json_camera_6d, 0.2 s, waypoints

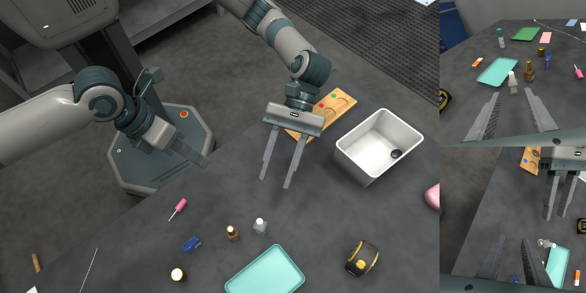R -50 26 643, 55 42 72, 63 36 -69, 33. L 128 75 663, -29 95 10, -90 -30 32, 46. Camera 724, -14 -49 -86
{"right": {"position": [-0.050, 0.026, 0.643], "rotation": [0.554, -0.830, 0.068, 0.629, 0.363, -0.687], "gripper": 0.033}, "left": {"position": [0.128, 0.075, 0.663], "rotation": [-0.330, -0.005, -0.944, -0.900, -0.301, 0.316], "gripper": 0.046}}

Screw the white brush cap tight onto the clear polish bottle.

{"right": {"position": [-0.050, 0.026, 0.643], "rotation": [0.555, -0.829, 0.069, 0.629, 0.364, -0.687], "gripper": 0.033}, "left": {"position": [0.128, 0.073, 0.662], "rotation": [-0.331, -0.005, -0.944, -0.899, -0.302, 0.317], "gripper": 0.046}}
